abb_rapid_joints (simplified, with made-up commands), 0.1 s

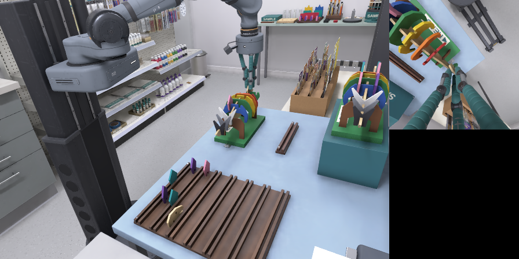R joints 24 -68 65 56 -19 68 -51, 563 281 938, 2 1 -100, -97 23 -1, 11. Torso joints 855. Base. Camera 696 -759 1342, -31 81 -49, 95 30 -9
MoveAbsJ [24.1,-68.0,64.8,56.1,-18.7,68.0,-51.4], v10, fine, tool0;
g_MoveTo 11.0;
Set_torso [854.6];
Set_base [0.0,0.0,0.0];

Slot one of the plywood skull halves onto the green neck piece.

MoveAbsJ [24.2,-68.1,65.3,56.1,-18.6,67.4,-51.2], v30, fine, tool0;
g_MoveTo 0.0;
Set_base [0.0,0.1,0.0];
